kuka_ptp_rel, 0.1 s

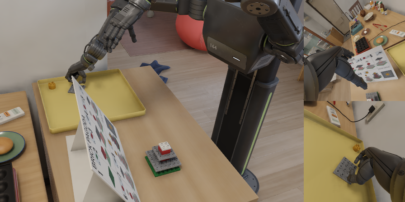R joints 88 65 -122 90 42 -52 98, 529 -463 37, 0 0 -100, 71 -70 0, 11, tips 14 23 90, 15 56 92, 5 36 62, -8 34 55, -18 33 50. L joints 133 2 -115 75 -77 68 -110, 565 -63 413, 0 0 -100, -100 0 0, 81, tips 13 10 103, 18 -89 104, 3 -90 105, -11 -90 102, -24 -88 86. Torso joints 682. Base. Camera 1047 652 828, -53 -61 -58, -79 61 8

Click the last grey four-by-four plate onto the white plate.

R: PTP_REL {A1 -0.96, A2 -0.58, A3 0.12, A4 -1.00, A5 -0.35, A6 0.70, A7 0.51}
R: GRIP(11.3)
